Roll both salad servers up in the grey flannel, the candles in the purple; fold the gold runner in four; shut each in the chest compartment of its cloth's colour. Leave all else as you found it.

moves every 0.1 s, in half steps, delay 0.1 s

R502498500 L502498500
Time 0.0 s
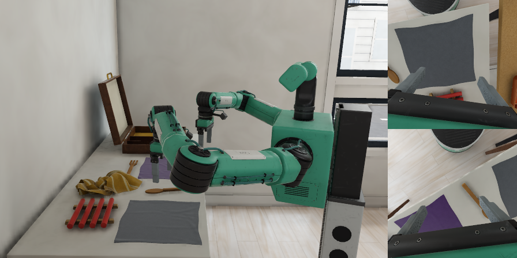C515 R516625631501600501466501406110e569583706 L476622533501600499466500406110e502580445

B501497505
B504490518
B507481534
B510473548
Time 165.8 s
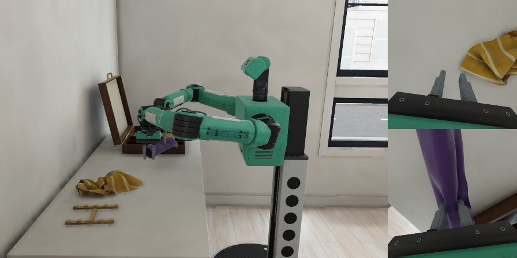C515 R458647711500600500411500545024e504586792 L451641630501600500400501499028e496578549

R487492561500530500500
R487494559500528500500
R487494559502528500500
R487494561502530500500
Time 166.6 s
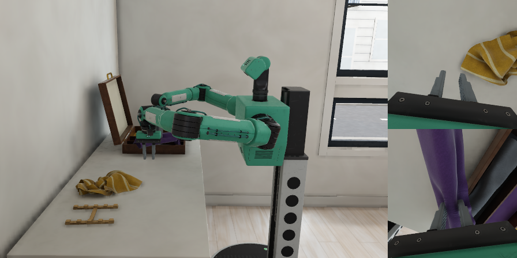C515 R451646738500600500439500579024e517587804 L451641630501600500400501499028e496578549

R486496563500528500500e521500515
R488496563500528500500e518500513
R486496565500528500500e516504512
R486498565502528500500e518502511
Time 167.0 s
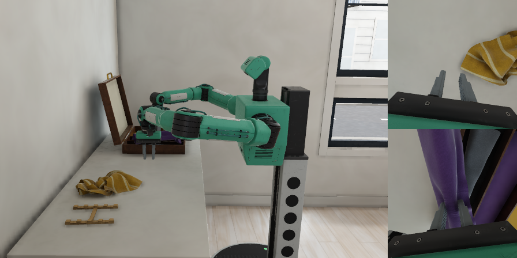C515 R448645752500600500457500590024e523588809 L451641630501600500400501499028e496578549

R488498563502528500500
R488496563500528502500
R488496565500528502500
R492498564500530500500
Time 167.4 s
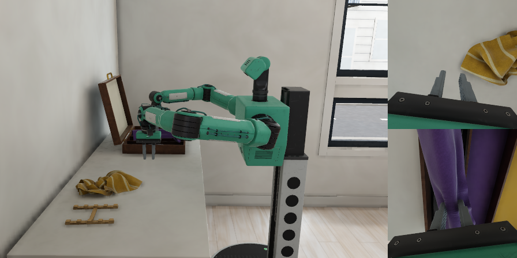C515 R444646767500600500477500597024e527589811 L451641630501600500400501499028e496579549

R494500562500528500500
R494502554500520500500
R495506547502512500500
R497506535502506500500
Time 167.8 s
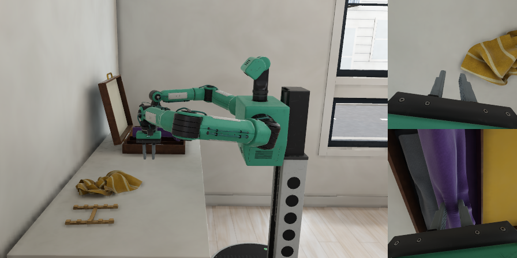C515 R442647780500600500495500600024e530590814 L451641630501600500400501499028e496579549

R500504524500504502500
R502500512
R503498504500502500500
hold
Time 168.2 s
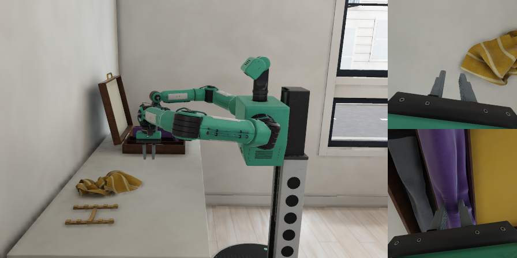C515 R442649785500600500498500600024e532591814 L451641630501600500400501499028e496579549

hold
hold
hold
hold
R503494495
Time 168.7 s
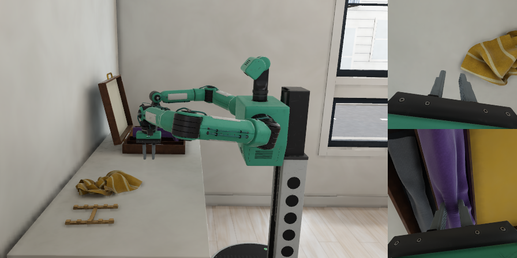C515 R442649785500600500498500600024e532591814 L451641630501600500400501499028e496579549

hold
hold
R502494498
hold
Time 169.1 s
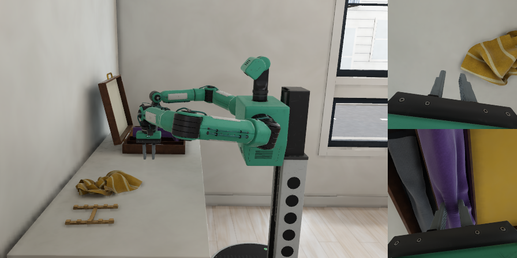C515 R442649785500600500498500600024e532591814 L451641630501600500400501499028e496579549

hold
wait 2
R500502498
R496510499
R494520499e489498494
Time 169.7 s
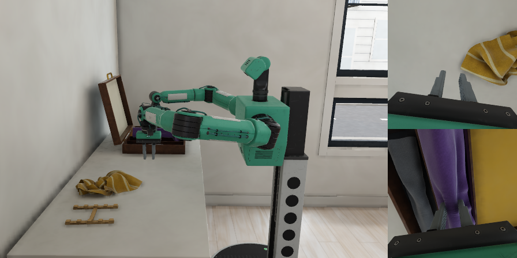C515 R441650785500600500498500600024e531592814 L451641630501600500400501499028e496579549

R494524499
R496524499
R500528500
R502526500
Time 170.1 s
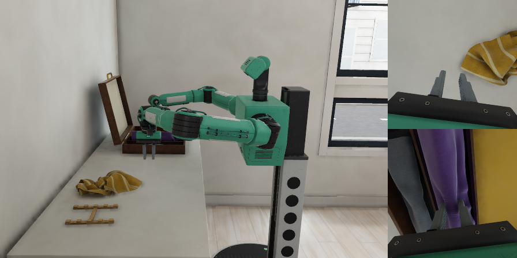C515 R440656785500600500498500600024e530592813 L451641630501600500400501499028e496578549

R502526502
R502528502
R502526502
R502518502
